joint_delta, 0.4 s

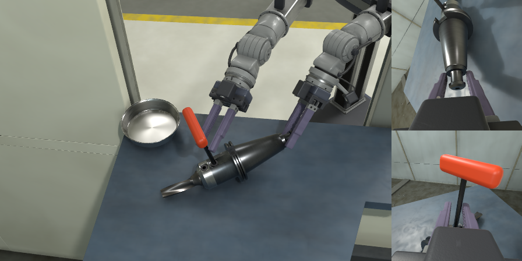R joints -23 116 122 2 -21 5, 839 176 144, 85 38 -36, 37 -92 -12, 20. L joints 3 13 20 -9 -43 -35, 656 232 69, 72 15 -68, -34 -77 -54, 35. Torso joints 691. Camera 1184 698 930, -34 -55 -76, -81 58 -6

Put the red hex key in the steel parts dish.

R468502502205472804480 L502500500508503495465
